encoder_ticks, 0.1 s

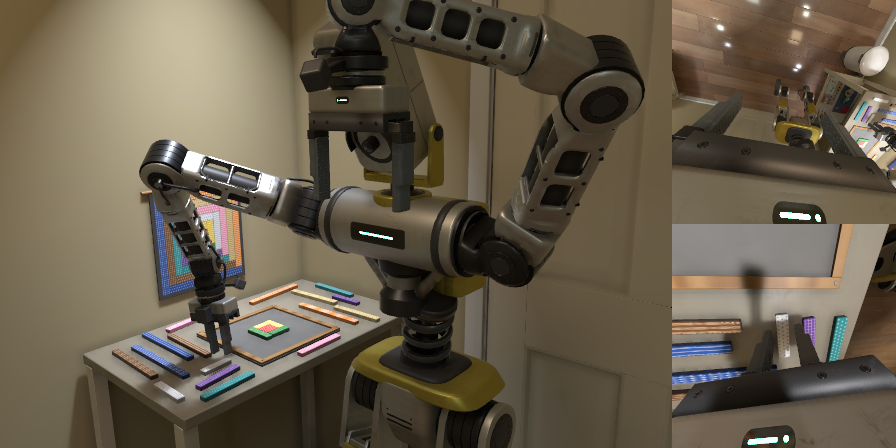R joints 119 33 126 123 -96 -36 25, 132 -464 44, -4 13 -99, -25 96 13, 30. L joints 159 31 -124 86 -36 105 -136, 359 184 510, 0 0 -100, 0 -100 0, 110. Torso joints 472. Base. Camera 851 624 628, -70 -68 -22, -69 72 -3
3400,2419,3486,3452,954,1638,2331,30,3862,2406,634,3024,1640,3246,495,110,472,0,0,2048

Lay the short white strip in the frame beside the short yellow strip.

3400,2410,3518,3452,1003,1654,2421,30,3862,2406,634,3024,1640,3247,495,110,472,0,0,2048
